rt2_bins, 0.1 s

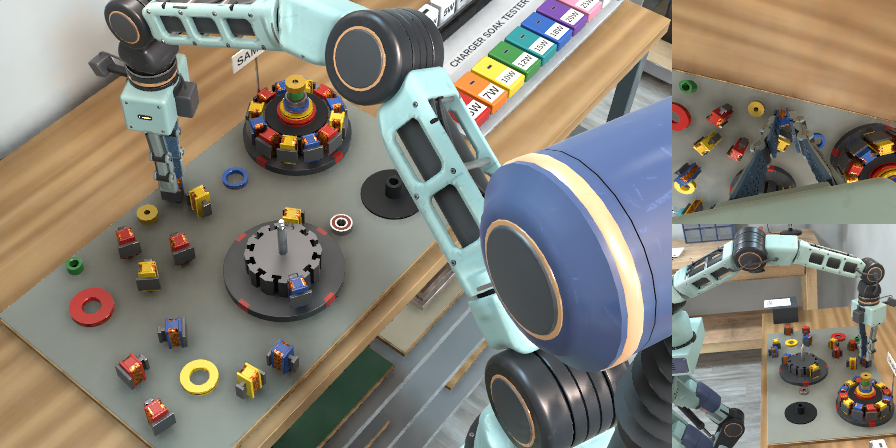R 669 -79 67, 1 0 -100, 48 -88 0, 19. Base. Camera -115 505 1106, 41 -49 -77, -77 -64 0

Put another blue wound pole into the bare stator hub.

0 128 128 134 128 128 128 255 128 128 128
